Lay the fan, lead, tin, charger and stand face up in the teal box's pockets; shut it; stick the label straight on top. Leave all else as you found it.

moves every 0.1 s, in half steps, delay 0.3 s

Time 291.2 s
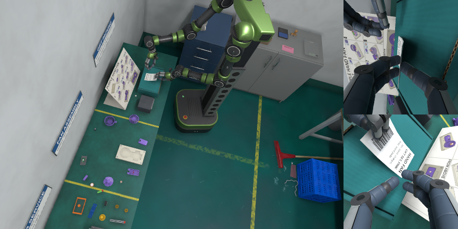C563 R510936575484579440421454461004t500489645i512510646m488510647e588864621 L528940557411542517541591492000t500506645i512493646m488493646e648876519

R493524430 L497506497495502478500
R492528426498502504500 L497508500495500475500
R496532436 L500506500496500480500
R500534453
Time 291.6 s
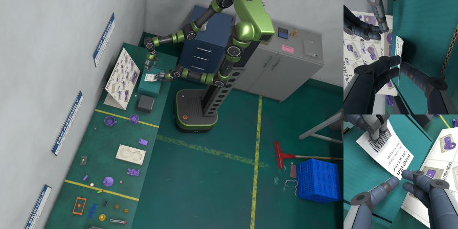C563 R510938570483578441421453461004t500489645i512510646m488510647e586862618 L528941555414548518547588490000t500506645i512493646m488493646e647877519

R504532473
R505528488 L503500500
R505518496
hold
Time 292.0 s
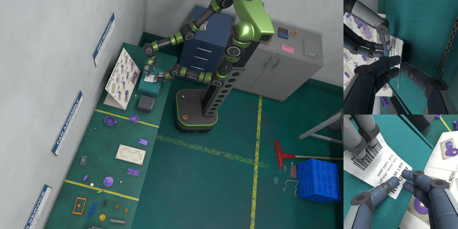C563 R509943561482578440421452462004t500489645i512510646m488510647e581858613 L528942555419556517554583489000t500506645i512493646m488493646e644877520

hold
Rt500495502
Rt500494503
Rt500493503
